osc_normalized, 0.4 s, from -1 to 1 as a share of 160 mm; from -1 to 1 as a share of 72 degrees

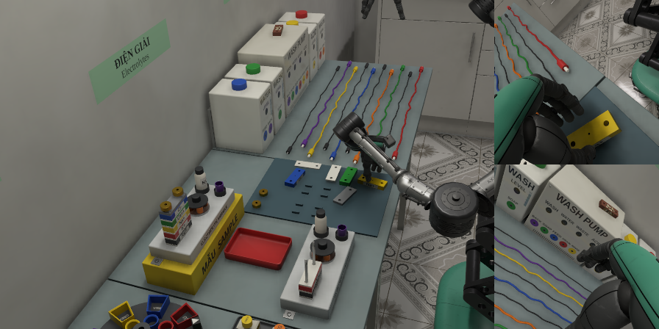R 518 -297 339, 0 0 -100, 100 0 0, 96, tips 15 -12 123, 21 106 124, 4 106 125, -13 107 122, -28 104 102. L 460 163 47, -5 1 -100, 28 96 0, 39, tips 15 -20 124, 21 -74 126, 4 -73 125, -13 -74 122, -28 -76 109. Base. Camera 292 1412 929, 34 -76 -56, -93 -35 -8

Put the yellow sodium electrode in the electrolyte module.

[0.000, 0.000, 0.000, 0.000, 0.000, 0.000, -1.00, 0.000, 0.000, 0.000, 0.000, 0.000, 0.000, 0.000, 0.000, 0.000, 0.000, 0.000, 0.000, 0.000, 0.000, 0.000, 0.000, -0.002, -0.126, 0.000, 0.000, 0.000, 0.19, 0.000, 0.000, 0.000, 0.000, 0.000, 0.000, 0.000, 0.000, 0.000, 0.000, 0.000, 0.000, 0.000, 0.000, 0.000, 0.000, 0.000, 0.000]
